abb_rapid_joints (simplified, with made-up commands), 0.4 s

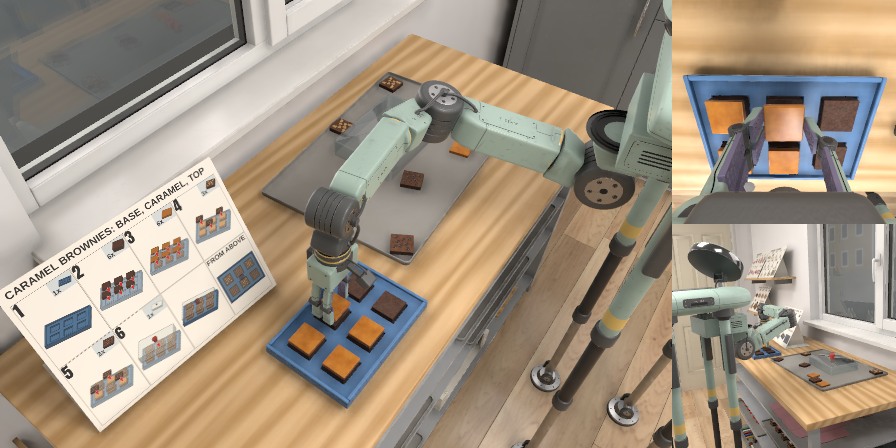R joints -6 105 -89 80 -76 93 -81, 621 430 63, 0 0 -100, -20 -98 0, 49. Torso joints 610. Base. Camera 340 1008 989, 29 -61 -74, -90 -43 0
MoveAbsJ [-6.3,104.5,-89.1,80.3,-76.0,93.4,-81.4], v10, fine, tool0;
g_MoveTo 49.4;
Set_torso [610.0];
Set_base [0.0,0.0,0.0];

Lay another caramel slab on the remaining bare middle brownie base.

MoveAbsJ [-5.9,103.4,-89.9,81.3,-76.9,92.2,-81.0], v40, fine, tool0;
g_MoveTo 45.5;
Set_base [0.1,0.0,0.0];
